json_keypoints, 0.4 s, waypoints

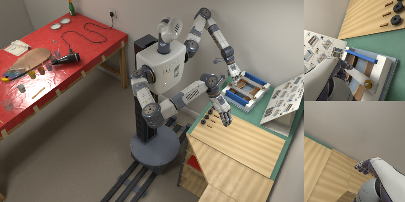R 551 -73 1222, 0 0 -100, 100 0 0, 96, tips 15 -12 123, 21 106 124, 4 106 125, -13 107 122, -28 104 102. L 313 481 962, 9 26 -96, -90 44 4, 70, tips 16 11 123, 15 -104 124, 6 -44 74, -9 -40 66, -21 -39 60. Base. Camera 934 -936 2296, -49 46 -74, 68 73 1
{"right": {"points": [551.1, -73.2, 1342.0, 493.0, -73.2, 1222.0, 609.0, -73.2, 1221.9], "thumb": [15.0, -12.0, 123.1], "index": [21.1, 105.7, 124.2], "middle": [3.9, 106.3, 125.3], "ring": [-12.5, 106.7, 121.6], "little": [-28.1, 104.4, 102.2]}, "left": {"points": [302.1, 449.1, 1076.9, 272.5, 500.4, 963.2, 353.4, 460.9, 960.1], "thumb": [16.0, 11.3, 123.4], "index": [15.2, -104.0, 124.3], "middle": [6.4, -43.7, 74.1], "ring": [-9.5, -40.3, 65.9], "little": [-21.0, -38.6, 59.7]}, "base": [0.0, 0.0, 0.000]}

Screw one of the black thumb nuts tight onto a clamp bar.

{"left": {"points": [306.4, 426.5, 1073.5, 286.0, 475.0, 959.8, 345.8, 434.6, 954.8], "thumb": [15.1, -1.6, 124.4], "index": [15.3, -90.2, 125.1], "middle": [6.4, -43.9, 73.5], "little": [-21.3, -39.1, 59.5]}, "base": [0.1, 0.0, 0.000]}
